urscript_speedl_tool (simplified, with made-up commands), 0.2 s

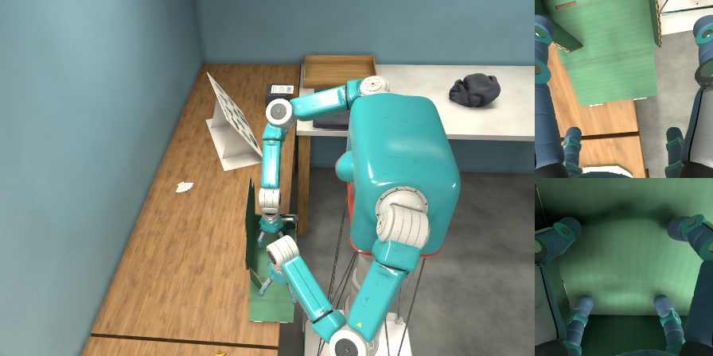R -28 1267 1060, 2 100 0, -74 2 -67, 89, tips 0 -51 123, 52 0 123, 0 51 123, -52 0 123. L 1 1150 792, -2 97 22, 87 -9 49, 126, tips 0 73 123, 73 0 123, 0 -72 123, -73 0 123. Base. Camera 2102, -3 67 74, 100 4 0

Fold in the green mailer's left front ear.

right: speedl(in_tool([0.000, 0.000, 0.000, 0.00, 0.00, 0.00]), a=5)
right: rq_move(29)
right: set_thumb([0.000, 0.000, 0.000])
right: set_index([0.000, 0.000, 0.000])
right: set_middle([0.000, 0.000, 0.000])
right: set_ring([0.000, 0.000, 0.000])
left: speedl(in_tool([-0.033, 0.011, -0.008, 0.00, -0.30, 1.30]), a=5)
left: rq_move(0)
left: set_thumb([0.000, 0.000, 0.000])
left: set_index([0.000, 0.000, 0.000])
left: set_middle([0.000, 0.000, 0.000])
left: set_ring([0.000, 0.000, 0.000])
set_base([0.000, 0.000, 0.00])
